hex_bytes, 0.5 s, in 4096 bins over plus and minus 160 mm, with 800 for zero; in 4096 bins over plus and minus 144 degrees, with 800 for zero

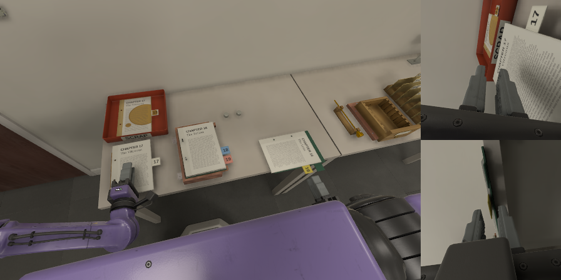R 388 680 212, -22 0 98, 0 100 0, 22. L -278 596 227, -20 25 95, 5 97 -24, 18. Base. Head -12 60. Camera 685, 0 87 50, 100 0 0

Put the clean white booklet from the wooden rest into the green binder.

800800800800800800C357C3A564C48947F97FACE7800800800800800
